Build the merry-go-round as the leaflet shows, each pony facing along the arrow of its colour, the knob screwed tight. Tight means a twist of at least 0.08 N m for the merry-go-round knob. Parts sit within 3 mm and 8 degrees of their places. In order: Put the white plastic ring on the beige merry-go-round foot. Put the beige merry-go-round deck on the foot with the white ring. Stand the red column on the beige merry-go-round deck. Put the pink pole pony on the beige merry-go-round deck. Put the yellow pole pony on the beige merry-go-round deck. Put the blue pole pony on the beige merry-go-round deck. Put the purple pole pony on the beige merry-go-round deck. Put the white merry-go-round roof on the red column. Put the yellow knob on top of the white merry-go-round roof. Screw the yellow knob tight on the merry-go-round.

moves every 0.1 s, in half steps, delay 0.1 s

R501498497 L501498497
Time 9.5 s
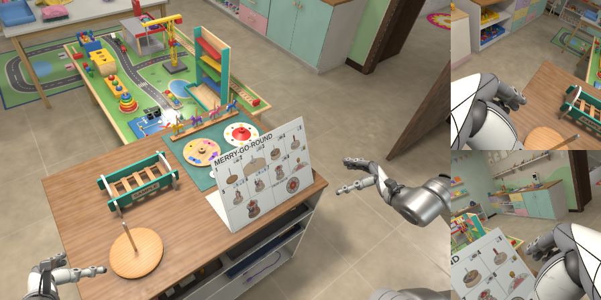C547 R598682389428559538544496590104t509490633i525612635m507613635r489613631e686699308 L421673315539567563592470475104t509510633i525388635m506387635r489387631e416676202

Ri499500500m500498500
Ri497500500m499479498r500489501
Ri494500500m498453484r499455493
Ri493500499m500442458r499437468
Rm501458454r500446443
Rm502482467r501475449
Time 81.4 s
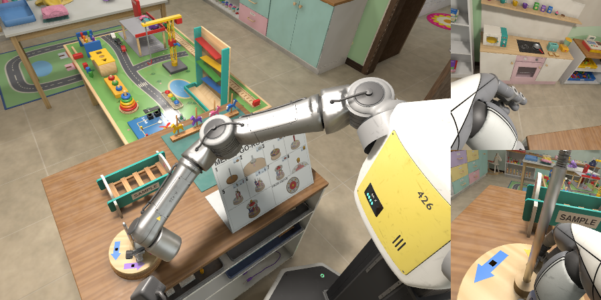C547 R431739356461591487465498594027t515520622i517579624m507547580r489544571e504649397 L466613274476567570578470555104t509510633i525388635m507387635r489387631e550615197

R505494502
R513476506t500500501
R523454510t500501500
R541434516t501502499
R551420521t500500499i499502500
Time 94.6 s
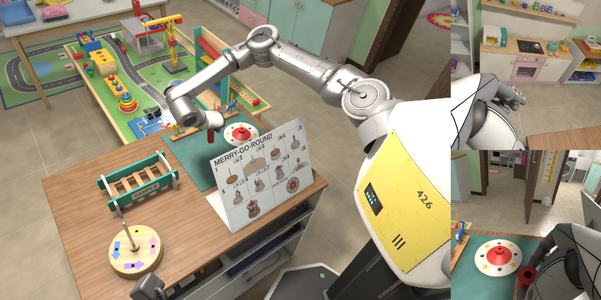C547 R488698458486591540594500535010t517533622i518569623m507549567r489547560e534615466 L466613274476567570578470555104t509510633i525388635m507387635r489387631e550616198

R434476450500462500500t500509498
R437478447501462502500t500509497e453488460
R440478444501464502500t500509497e452480459
R442476443501464502500t500509497
R443478441501464502500t500509497
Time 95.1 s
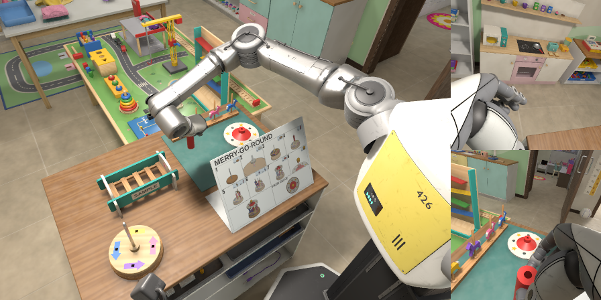C547 R468691442472590532574500567010t517533622i518569623m507549567r489547560e523611456 L466613274476567570578470555104t509510633i525388635m507387635r489387631e550615198

R447478439500464500500t500509498
R448478438500464500500t500509498
R451478433501464502500t500509498
R454480432501464502500t500509497
R456480431499464503500t500509497
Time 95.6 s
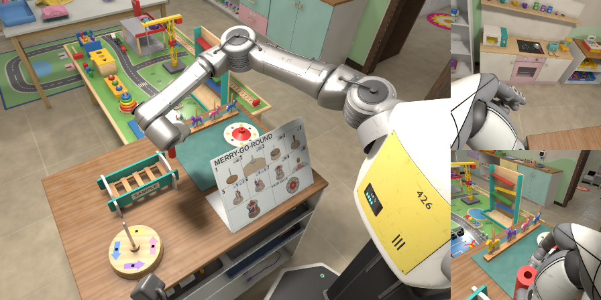C547 R455687426464590522550499586010t517532622i518569623m507549567r489547560e515609446 L466613274476567570578470555104t509510633i525388635m507387635r489387631e550615197

R457480427499462503500t500509497
R462480424501462502500t500509497
R463480422501464502500t500509498
R465480419499464503500t500509498
R468480418499464503500t500509498
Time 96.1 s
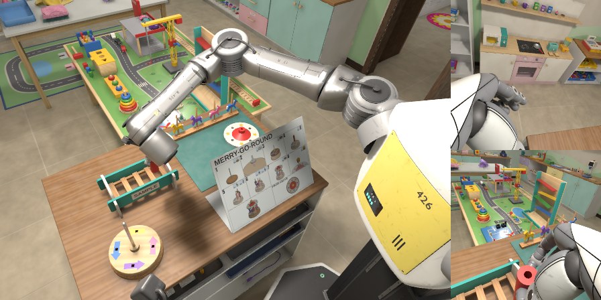C547 R443682404458590508518500598010t517533622i518569623m507549567r489547560e508606437 L466613274476567570578470555104t509510633i525388635m507387635r489387631e550615197

R472480416500464500500t500509497
R473482414500464500500t500509497
R474482411499464503500t500509497
R477482408499464503500t500509497
R480482405498464501500t500509498
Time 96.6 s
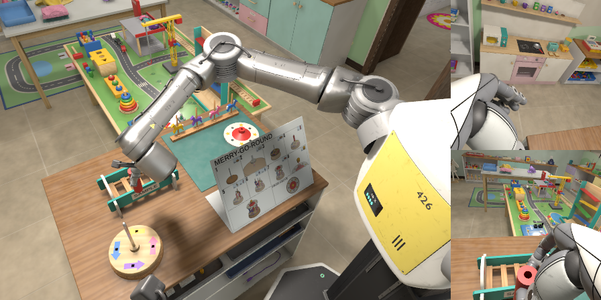C547 R435678379457590494484499599010t517533622i518569623m507549567r489547560e503604426 L466613274476567570578470555104t509510633i525388635m507387635r489387631e550615197

R480482405498464501500t500509498
R483486410499466503500t500509498
R488492419499468503500t500509497
R494510446498478501500t500509497
R499524475498490501500t500509497
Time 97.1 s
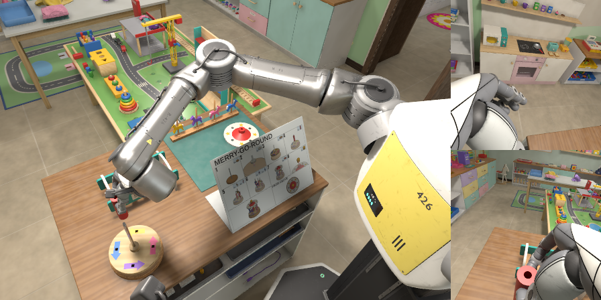C547 R431677355461590481456500590010t517533622i518569623m507549567r489547560e499604415 L466613273476567570578470555104t509510633i525388635m507387635r489387631e550615197

R500520496t500509497
Rt499509497
Rt499509498
Rt499509498
Rt499509498
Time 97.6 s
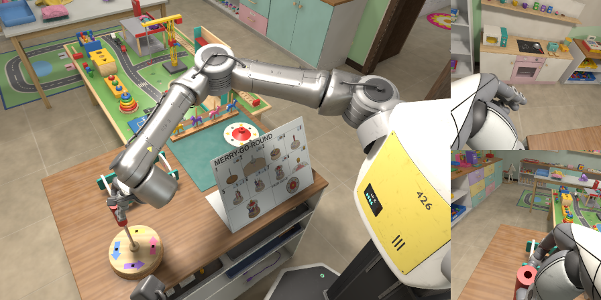C547 R431679355460590480456500590010t517533622i518569623m507549567r489547560e499606415 L466613274476567570578470555104t509510633i525388635m507387635r489387631e550615197

Rt499509497
Rt499509497
R501500504t499509497
Rt499509497
Rt499509497
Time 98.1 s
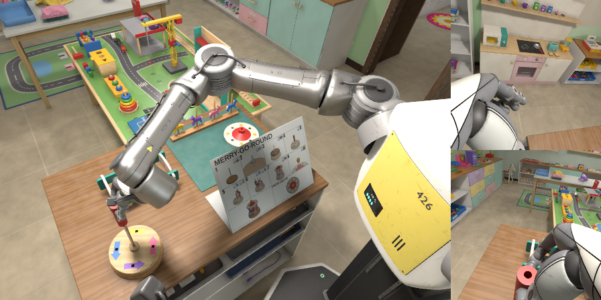C547 R431679355460590480456500590010t517533622i518569623m507549567r489547560e499606415 L466613274476567570578470555104t509510633i525388635m507387635r489387631e550615197

Rt499509497
Rt499509498
R504498500t499509498
R504498500503500501500t499509498
R504502500t499509497
R504506500503500501500t499509497
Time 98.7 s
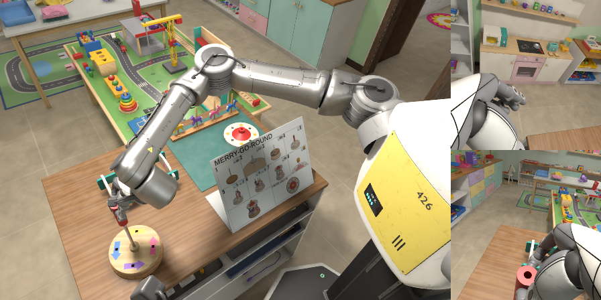C547 R431679355460590481456499590010t517532622i518569623m507549567r489547560e499606414 L466613274476567570578470555104t509510633i525388635m507387635r489387631e550615197

R504510500t499509497
R503510501t499509497
R503510501t499509497
R503508501t499509497
R503508501t499509498
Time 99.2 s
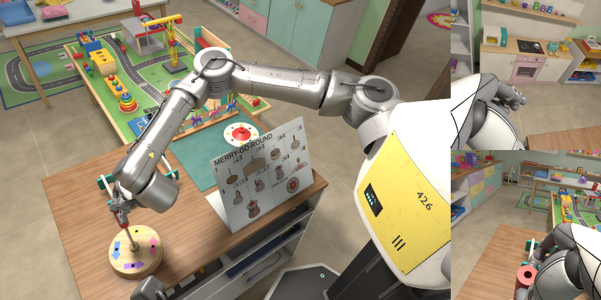C547 R431683355460590482456498590010t517533622i518569623m507549567r489547560e498607414 L466613274476567570578470555104t509510633i525388635m507387635r489387631e550615197

R503510503t499509498
R503510503t499509497
Rt499509497
Rt499509497
Rt499509497
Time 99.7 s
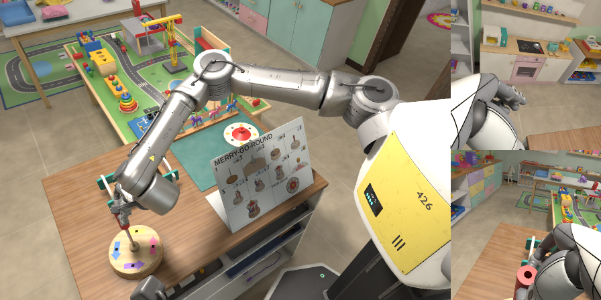C547 R431685355460590482456498590010t517533622i518569623m507549567r489547560e498609413 L466613274476567570578470555104t509510633i525388635m507387635r489387631e550615197

Rt499509497
R503502501t499509497
R503520501t499509498
R503538501t499509498
R503550501t499509497
R503556501t499509497
R503558501t499509497
